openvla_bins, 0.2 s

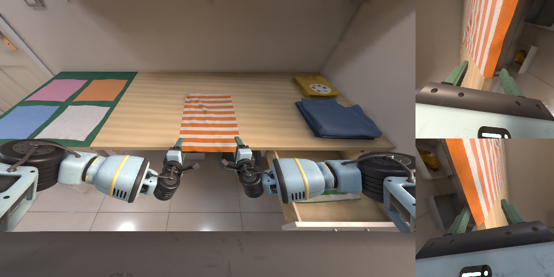R 129 35 627, -7 -53 85, 1 -85 -53, 70. L -116 42 620, 7 -51 86, 0 86 51, 72. Base. Head 0 52. Camera 1302, 0 -62 -78

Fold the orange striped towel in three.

128 129 127 128 128 128 136 128 129 128 128 128 128 137 128 128 128 128 128
